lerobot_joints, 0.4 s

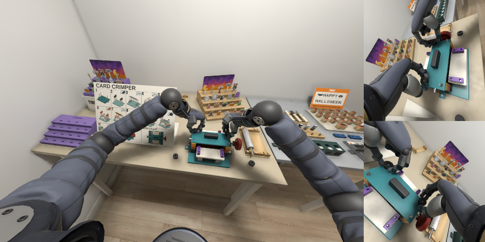R joints 56 30 -46 112 45 -92 35, 543 -91 114, 0 0 -100, 93 38 1, 21, tips 15 29 124, 24 65 126, 6 65 126, -10 40 66, -21 39 60. L joints 58 30 -49 110 58 -84 16, 521 56 111, -1 0 -100, -70 71 0, 14, tips 10 -33 123, 23 -59 124, 7 -67 125, -10 -40 57, -21 -40 52. Torso joints 653. Base. Camera 129 20 522, 72 18 -67, 25 -97 0
{"right_j1.pos": 56.1, "right_j2.pos": 30.2, "right_j3.pos": -46.4, "right_j4.pos": 111.9, "right_j5.pos": 44.9, "right_j6.pos": -91.8, "right_j7.pos": 35.0, "right_grip.pos": 22, "right_thumb_x.pos": 15.4, "right_thumb_y.pos": 28.9, "right_thumb_z.pos": 124.5, "right_index_x.pos": 23.9, "right_index_y.pos": 65.1, "right_index_z.pos": 125.7, "right_middle_x.pos": 6.2, "right_middle_y.pos": 65.4, "right_middle_z.pos": 125.7, "right_ring_x.pos": -9.5, "right_ring_y.pos": 40.1, "right_ring_z.pos": 65.7, "right_little_x.pos": -20.9, "right_little_y.pos": 38.9, "right_little_z.pos": 59.6, "left_j1.pos": 57.9, "left_j2.pos": 30.4, "left_j3.pos": -48.7, "left_j4.pos": 110.0, "left_j5.pos": 58.3, "left_j6.pos": -84.2, "left_j7.pos": 16.4, "left_grip.pos": 15, "left_thumb_x.pos": 9.6, "left_thumb_y.pos": -33.5, "left_thumb_z.pos": 122.8, "left_index_x.pos": 23.4, "left_index_y.pos": -58.6, "left_index_z.pos": 123.5, "left_middle_x.pos": 7.4, "left_middle_y.pos": -66.9, "left_middle_z.pos": 125.5, "left_ring_x.pos": -9.9, "left_ring_y.pos": -40.3, "left_ring_z.pos": 57.5, "left_little_x.pos": -21.2, "left_little_y.pos": -40.4, "left_little_z.pos": 52.0, "t1.pos": 653.3, "forward.pos": 0.0, "left.pos": 0.0, "turn_left.pos": 0.0}

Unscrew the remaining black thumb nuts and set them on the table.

{"right_j1.pos": 58.2, "right_j2.pos": 32.2, "right_j3.pos": -44.4, "right_j4.pos": 100.4, "right_j5.pos": 71.6, "right_j6.pos": -82.8, "right_j7.pos": -9.2, "right_grip.pos": 2, "right_thumb_x.pos": 17.8, "right_thumb_y.pos": 54.9, "right_thumb_z.pos": 114.9, "right_index_x.pos": 21.7, "right_index_y.pos": 51.5, "right_index_z.pos": 121.1, "right_middle_x.pos": 5.2, "right_middle_y.pos": 54.1, "right_middle_z.pos": 120.9, "right_ring_x.pos": -9.5, "right_ring_y.pos": 40.0, "right_ring_z.pos": 60.9, "right_little_x.pos": -20.1, "right_little_y.pos": 39.0, "right_little_z.pos": 55.3, "left_j1.pos": 58.6, "left_j2.pos": 24.8, "left_j3.pos": -52.7, "left_j4.pos": 114.4, "left_j5.pos": 36.7, "left_j6.pos": -100.7, "left_j7.pos": 52.8, "left_grip.pos": 20, "left_thumb_x.pos": 6.6, "left_thumb_y.pos": -30.2, "left_thumb_z.pos": 122.7, "left_index_x.pos": 24.5, "left_index_y.pos": -62.0, "left_index_z.pos": 124.0, "left_middle_x.pos": 8.7, "left_middle_y.pos": -68.8, "left_middle_z.pos": 125.7, "left_ring_x.pos": -9.3, "left_ring_y.pos": -40.2, "left_ring_z.pos": 58.0, "left_little_x.pos": -21.2, "left_little_y.pos": -39.3, "left_little_z.pos": 52.5, "t1.pos": 653.3, "forward.pos": 0.0, "left.pos": 0.0, "turn_left.pos": 0.0}
